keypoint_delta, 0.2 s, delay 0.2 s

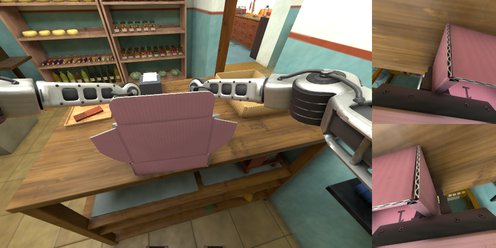R 63 401 302, 8 85 -53, 99 -1 14, 22. L -165 401 272, 7 85 -53, 99 1 13, 9. Base. Head 0 43. Camera 427, 0 68 73, 100 0 0

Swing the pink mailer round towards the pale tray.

R502491497490503507506503509 L499505501496498496506498497 B500500500 E499500
